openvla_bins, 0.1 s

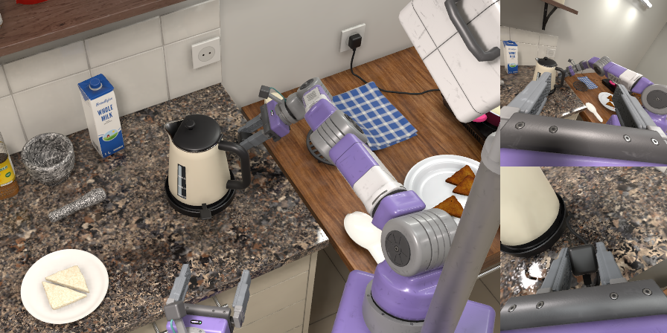R -13 -75 2019, -78 47 41, -11 -76 65, 39. L -58 186 1287, 21 -70 69, 97 6 -24, 94. Camera 1544, 0 -65 -76

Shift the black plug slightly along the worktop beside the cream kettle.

127 125 130 127 131 133 0 128 128 128 128 128 128 255
